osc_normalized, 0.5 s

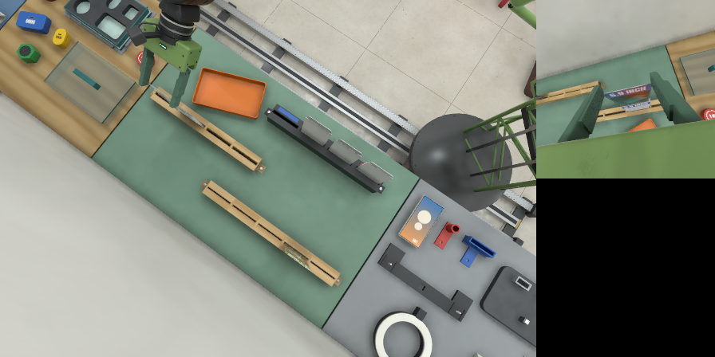R 1189 -103 1071, 48 56 -68, 76 -65 0, 77. Base. Camera 970 200 1722, -1 -13 -99, -100 9 0

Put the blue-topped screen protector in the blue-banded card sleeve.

[-0.032, -0.035, -0.477, -0.014, 0.003, 0.001, -0.37, 0.000, 0.000, 0.000]
